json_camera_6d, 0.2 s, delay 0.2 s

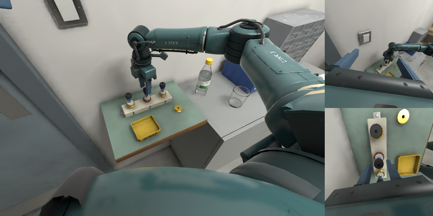R -73 -87 605, 0 64 76, 58 63 -52, 42. L -266 -158 186, 29 -46 84, 94 32 -15, 110. Base. Head -27 49. Camera 512, 0 -66 -75
{"right": {"position": [-0.073, -0.087, 0.605], "rotation": [0.816, -0.440, 0.376, 0.578, 0.626, -0.524], "gripper": 0.042}, "left": {"position": [-0.266, -0.158, 0.186], "rotation": [0.202, -0.828, -0.523, 0.936, 0.320, -0.147], "gripper": 0.110}, "base": [0.000, 0.000, 0.000], "head": [-0.474, 0.854]}

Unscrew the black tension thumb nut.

{"right": {"position": [-0.072, -0.083, 0.610], "rotation": [0.816, -0.435, 0.380, 0.578, 0.628, -0.522], "gripper": 0.042}, "left": {"position": [-0.266, -0.159, 0.186], "rotation": [0.201, -0.828, -0.523, 0.936, 0.320, -0.147], "gripper": 0.110}, "base": [0.000, 0.000, 0.000], "head": [-0.474, 0.854]}
